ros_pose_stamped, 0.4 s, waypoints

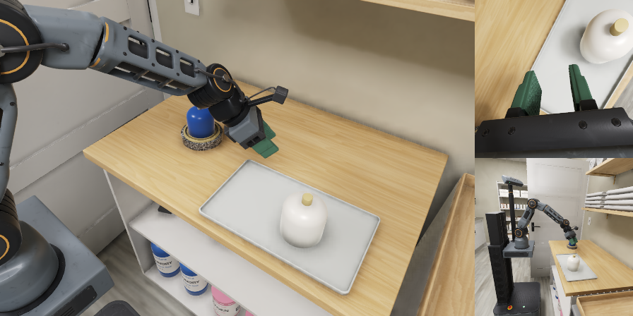R 561 -217 179, 43 -48 -77, -74 -67 0, 39. Camera 80 -529 648, 57 47 -67, 64 -77 0
pose: {position: {x: 0.5613, y: -0.2165, z: 0.1787}, orientation: {x: 0.859, y: -0.382, z: 0.310, w: 0.138}}
gripper: {position: 0.0395}

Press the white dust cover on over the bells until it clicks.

pose: {position: {x: 0.5267, y: -0.3392, z: 0.1727}, orientation: {x: 0.817, y: -0.467, z: 0.292, w: 0.171}}
